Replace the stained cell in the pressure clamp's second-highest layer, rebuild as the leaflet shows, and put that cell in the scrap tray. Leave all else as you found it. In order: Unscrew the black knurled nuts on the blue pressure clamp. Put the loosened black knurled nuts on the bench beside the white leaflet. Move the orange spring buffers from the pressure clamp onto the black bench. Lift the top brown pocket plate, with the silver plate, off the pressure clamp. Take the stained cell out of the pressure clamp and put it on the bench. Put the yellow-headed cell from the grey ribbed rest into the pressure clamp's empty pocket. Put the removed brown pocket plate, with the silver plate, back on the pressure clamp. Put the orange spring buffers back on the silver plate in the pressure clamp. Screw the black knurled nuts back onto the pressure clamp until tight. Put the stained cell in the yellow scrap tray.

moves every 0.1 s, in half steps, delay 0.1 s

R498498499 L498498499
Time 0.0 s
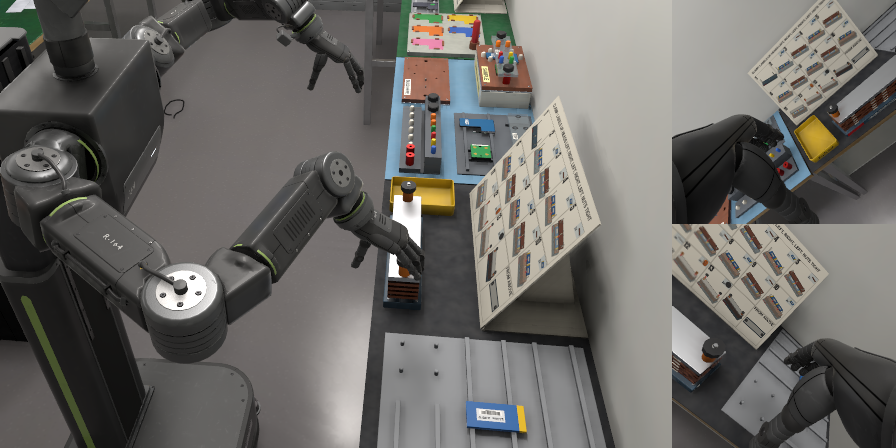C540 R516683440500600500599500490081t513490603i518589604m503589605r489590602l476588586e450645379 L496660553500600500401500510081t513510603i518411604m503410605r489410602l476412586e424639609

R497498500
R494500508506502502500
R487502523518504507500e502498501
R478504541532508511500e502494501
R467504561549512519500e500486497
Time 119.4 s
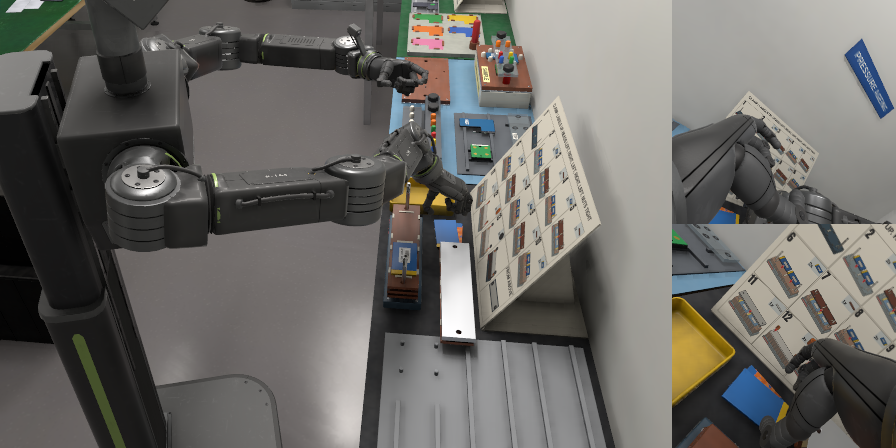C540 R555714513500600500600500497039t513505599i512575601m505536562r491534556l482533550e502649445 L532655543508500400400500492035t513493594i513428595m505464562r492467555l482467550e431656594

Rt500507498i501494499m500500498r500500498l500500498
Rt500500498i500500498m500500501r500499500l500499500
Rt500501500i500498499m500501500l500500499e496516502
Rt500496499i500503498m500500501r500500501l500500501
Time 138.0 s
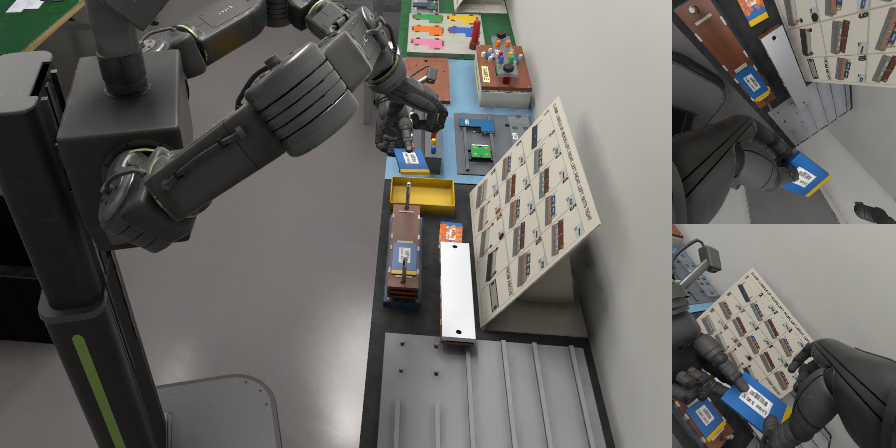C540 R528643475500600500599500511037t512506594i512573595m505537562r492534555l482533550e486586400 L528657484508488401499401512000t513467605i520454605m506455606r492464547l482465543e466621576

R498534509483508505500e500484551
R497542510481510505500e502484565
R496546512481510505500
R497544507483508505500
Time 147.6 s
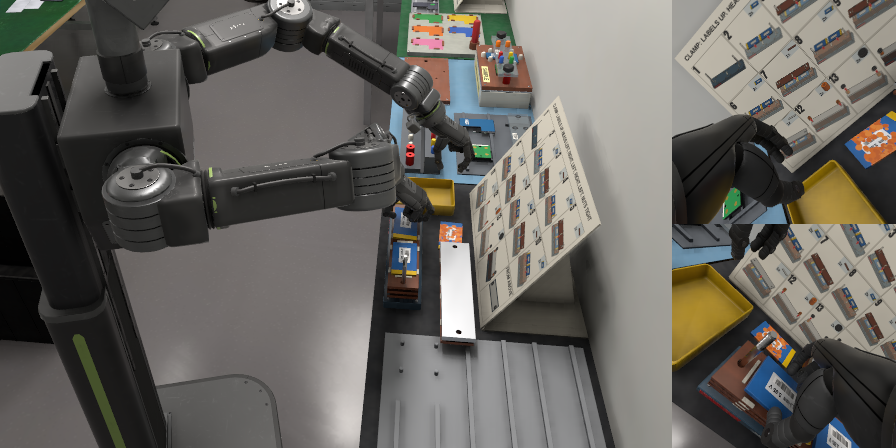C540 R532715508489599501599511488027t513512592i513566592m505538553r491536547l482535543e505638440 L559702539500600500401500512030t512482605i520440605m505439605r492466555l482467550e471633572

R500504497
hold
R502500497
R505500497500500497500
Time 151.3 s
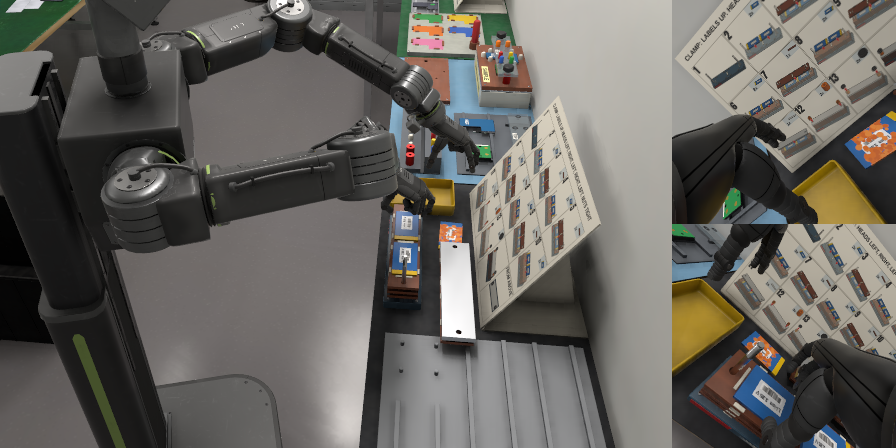C540 R533709507498600500599502488038t513505596i513573596m505536562r491534555l482533550e505634440 L559702539500600500401500512081t513508604i520413605m505412606r492466555l482467550e471633572

Lm500499500
Li500499500
Rt500499502i500503503m500500505
Rt500494506i502508507m499505521
Rt501489508i504510508m499521537
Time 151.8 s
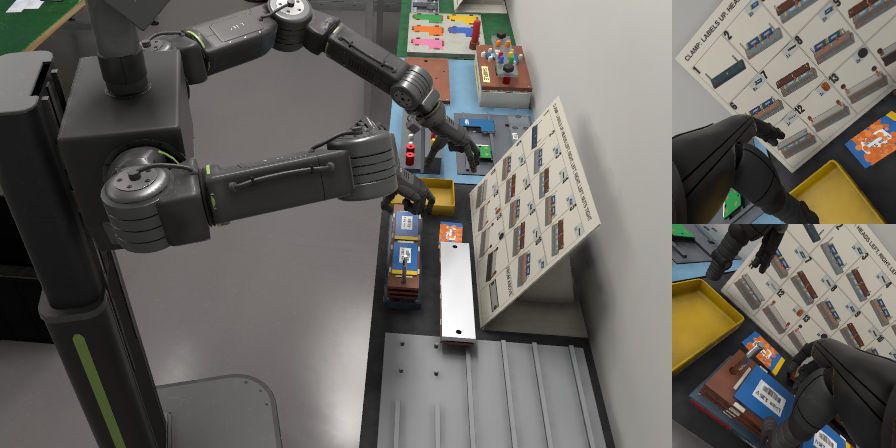C540 R533709507498600500599502488038t513504596i513574597m505536563r491533555l482532550e505634440 L559702539500600500401500512081t513510603i520411604m505410605r492466555l482467550e471633572

Rt502487505i505510505m500548536
Rt501492502i505505502
Rt499496500i503504500m501534507
Rt499498500m501515500
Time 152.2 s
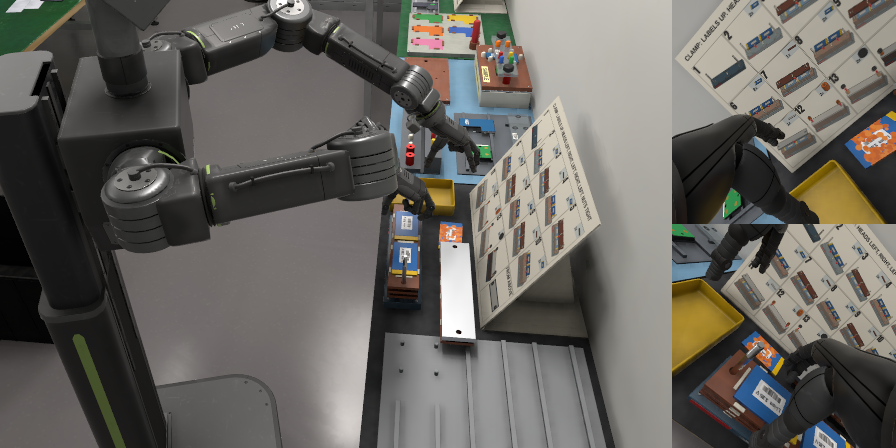C540 R533709507498600500599502488077t514491603i518587605m505575605r491533555l482532550e505634440 L559702539500600500401500512081t513510603i520411604m505410606r492466555l482467550e471633572

Rt499499500
hold
R502498494t500504501i500496501m500495500 Lt500492502i500504501m500504500
R508494483 Li500505501m500505500
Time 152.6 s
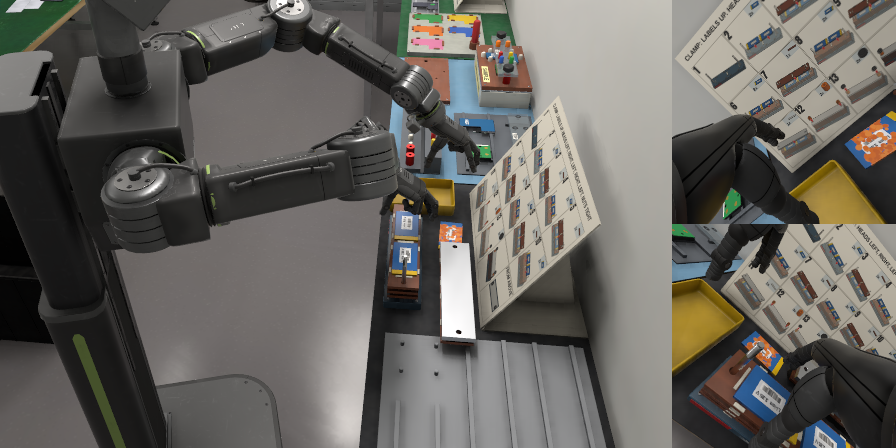C540 R533709507498600500599502488081t513490603i519589604m506590605r491533555l482532550e505634440 L559702539500600500401500512081t513510603i520411604m505411605r492466555l482467550e471633572

R522490466i501495501m500495500 L496498492i500505501
R539486442t500506500i501495500m500495500 L496500476500502500500i500505500m500504500
R553482417t500507501i500498500m500498500 L495500452500504500500m500504500
R564478398t499501500e513478410 L492502417500506500500t500496500i500501500m500502500e525498469
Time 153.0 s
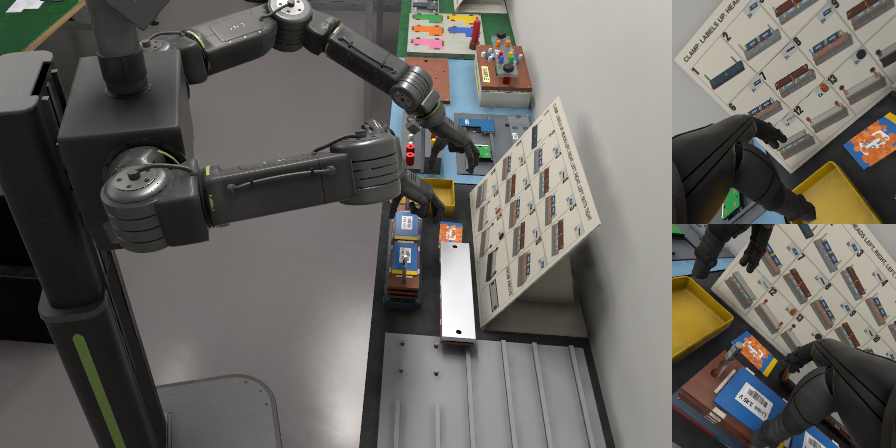C540 R537708502498600500599502488074t513496605i520582606m505582605r491533555l482532550e506633436 L559702538500600500401500513073t513503605i520418606m505416605r492466555l482467550e471633572

R564478385501498498500t500504500i500499500m500497500e509474399 L489504389500508500500t500501500i500501500e535498456
R556480373501494498500t500511501i500493501m500493500r500501499l500501499e503474390 L487504366500510500500t500498500i500502500m500502500e542496444
R543486366500492500500t500501500i500499500m500499500r500501500l500501500e498480381 L484506354500510500500t500491501i500506501m500506500r500500498l500500499e544502433
R527492360500488500500t500497499e490482374 L483506348500510500500t500501500i499500500m501500500r499500500l501500500e546506424
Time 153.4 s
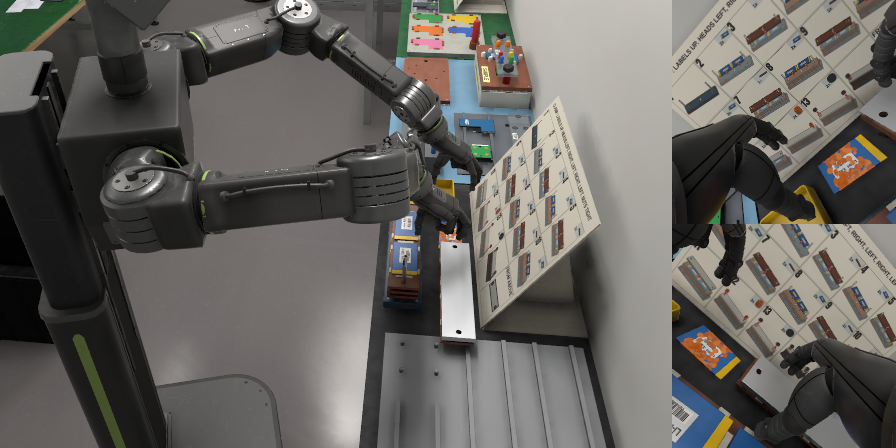C540 R547705485499600500599501490062t513504605i520578606m505578605r491534555l482533549e508630421 L558703521500600500401500517069t513501605i520421605m505419605r492466555l482467550e475632566

R516496359498486499500t500494499r500500501l500500501e480486371 L484506347500512500500t500503500i500498500m500499500r500500501l500500501e547506419
R507500357498486499500i500501500e471488369 L484506347500512500500t500505499m500498500r500500501l500500501
R503508364498486499500e467496381 L485512352500512500500t500502499
R502526379500488500500t500499500 L485528365498510499500
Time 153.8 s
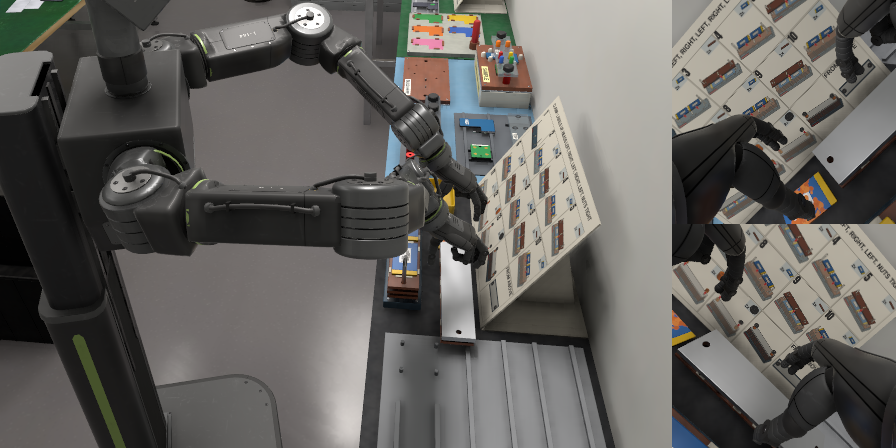C540 R550705463500600500600500497070t513499604i520581606m505581605r491534555l482533550e505627401 L556704498499600500403499523069t513501605i520420606m505419605r492466555l482467550e482633555

R501542403500490500500e471532418 L488544390498508499500
R500550439e481544447 L489554430
R499546469500496500500e491544473 L493548464
R499530489 L494532488
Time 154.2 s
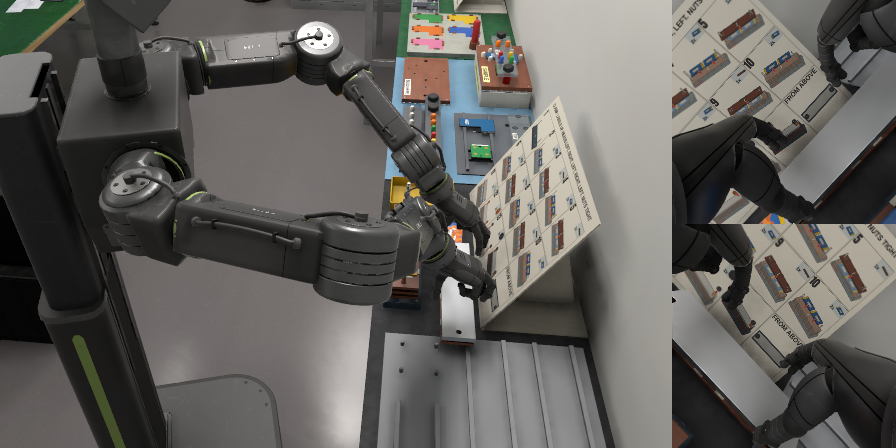C540 R550711448500600500600500502071t513498604i520581606m505581605r491534555l482533550e500630386 L555711481499600500404499527070t513502604i520419606m505419605r492466555l482467550e487637542

L497516498
hold
hold
hold
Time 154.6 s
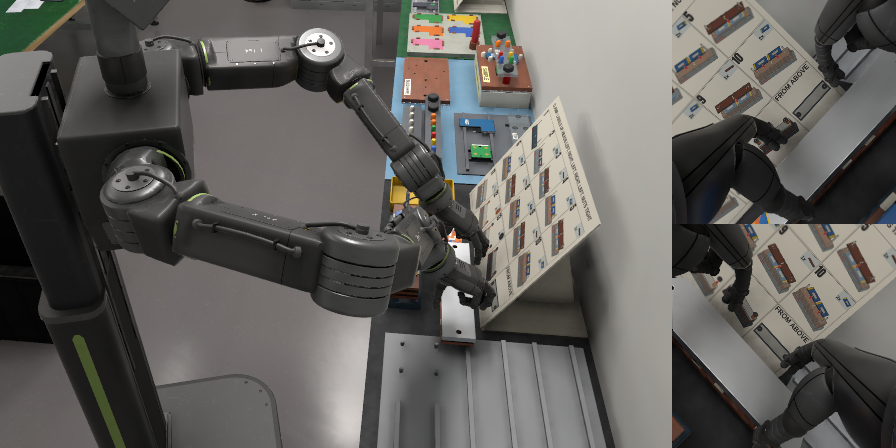C540 R550714447500600500600500503071t513498604i520581606m505581605r491534556l482533550e500633385 L554714480500600500404500527070t513502604i520419606m505419605r492466555l482467550e487640540

hold
R498498503
R496498505 L496498505
R496498505
hold
L498498503
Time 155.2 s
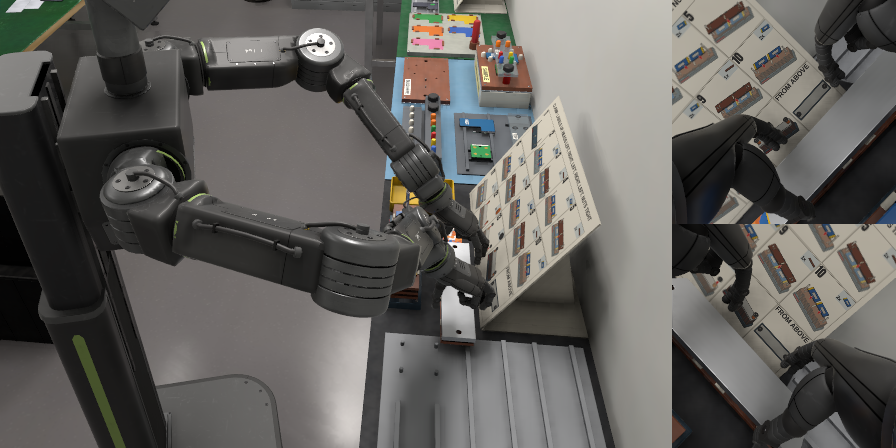C540 R550714447500600500600500503071t513498604i520581606m505581605r491534556l482533550e500633385 L554714480500600500404500527070t513502604i520419606m505419605r492466555l482467550e487640541

hold
hold
R497506500 L497506500
R496514499 L496514499
R496520499 L496520499
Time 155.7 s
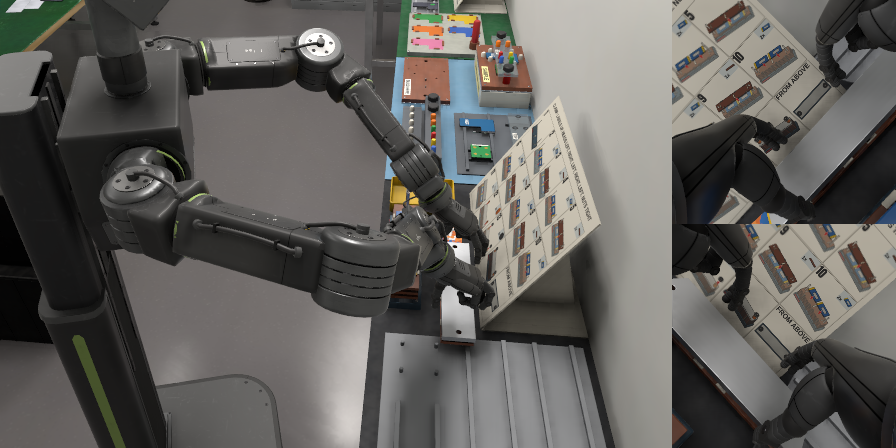C540 R550714448500600500600500503071t513498604i520581606m505581605r491534556l482533550e500634385 L554714481500600500404500527070t513502604i520420606m505419605r492466555l482467550e487640541

R496522499 L496524499
R497520500 L496522499
R497518500 L497520500
R497512500 L497512500
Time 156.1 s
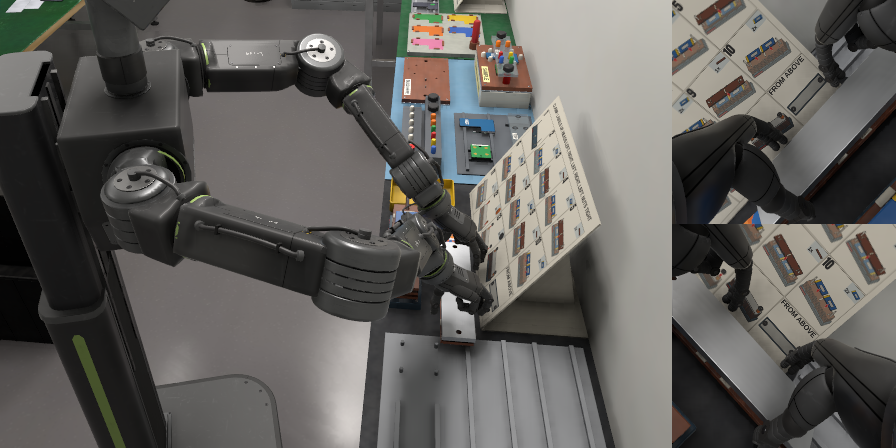C540 R550718447500600500600500503071t513498604i520581606m505581605r491534556l482533550e500636385 L554718480500600500404500527070t513502604i520419606m505419605r492466555l482467550e487642540

hold
hold
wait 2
Rt500506500i500496500m500494500 Lt500494500i500504500m500505500
Rt500512500i500490500m500489500 Lt500488500i500510500m500511500
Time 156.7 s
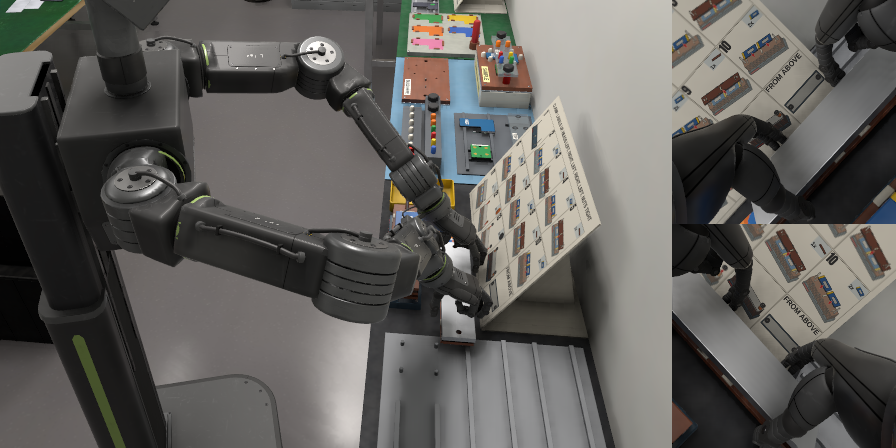C540 R550719447500600500600500503071t513498604i520581606m505581605r491534556l482533550e500637386 L554719480500600500404500527070t513502604i520419606m505419605r492466555l482467550e487643540

Rt500512500i500490500m500488500 Lt500488500i500511500m500512500
Rt500512500i500495500m500488500 Lt500488500i500505500m500512500
Rt500504500i500501500m500499500 Lt500497500i499500500m500501500
Rt500513499i500496500m500496499r500500498l501500498 Lt500487500i500504500m500504499r500500498l500500498
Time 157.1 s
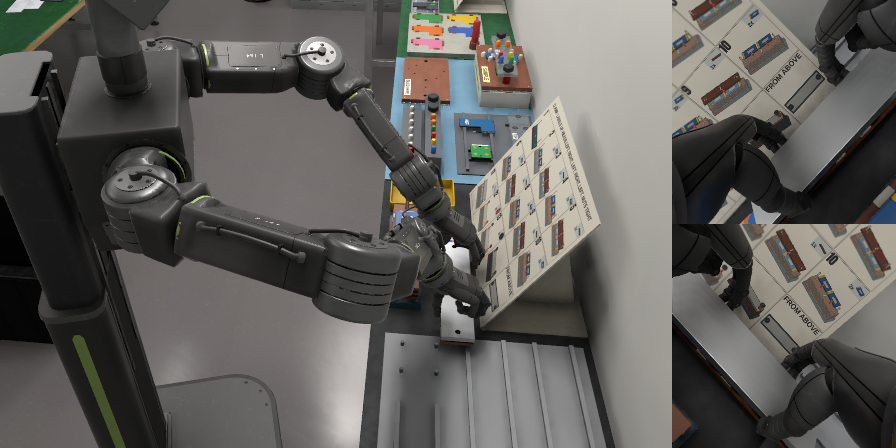C540 R550719447500600500600500503056t513505605i520574606m505572606r491534556l482533550e500637386 L554719480500600500404500527055t513495605i520426606m505428606r492466555l482467550e487643540

Rt501522498i499491500m500492498 Lt501479498i499509500m500508498l501500498
Rt501524497i499489500m500489498r500500497 Lt501476497i500511500m500511498r500500497
Rt501524497i499488500m499487498l501500498 Li499512500m500512498l501500498
Rr500500498 Lt500477496r500500498
Rr500500498l500500498 Lr500500498l500500498
R499494502i500488499r500500498l500500498 L496494502r500500498l500500498
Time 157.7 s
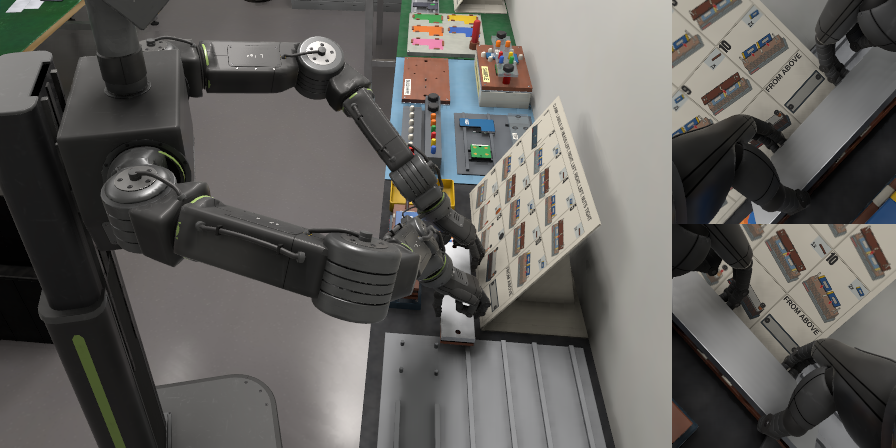C540 R550719447500600500600500503054t513507605i519574606m505572605r492534552l483533547e500637386 L554719480500600500404500527053t513493605i520426606m505428606r492466552l483467547e487643540

R498492503 L498492503
R496492505r500500498l500500498 L498490506r500500498l500500498
R495492506 L498492506501502498500
R496494505
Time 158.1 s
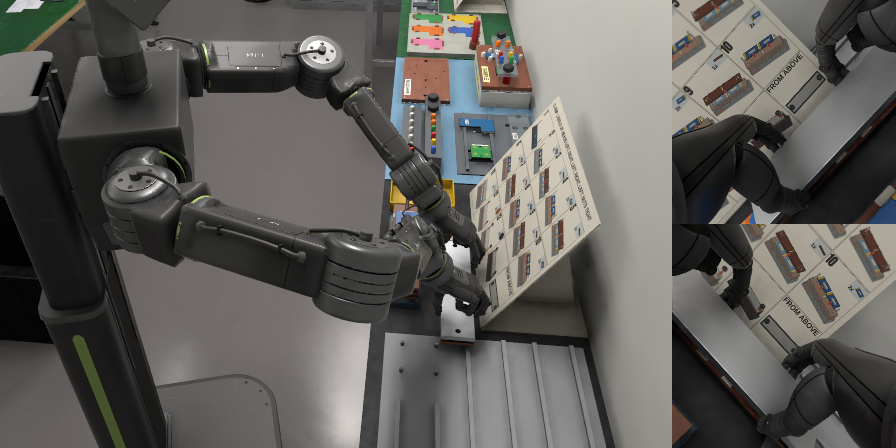C540 R550718448500600500600500502054t513507605i520574605m505571605r492534550l482533545e500637386 L554718480500600500404500527053t513493604i519426606m505428606r492466550l482467545e487643540

Rt500524496m500488498r500501498l500501499 Lr500499498l500499499
L496498502500500500500
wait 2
R497498500 L496500502
R497502500 Lt500477497r499499499l500499499
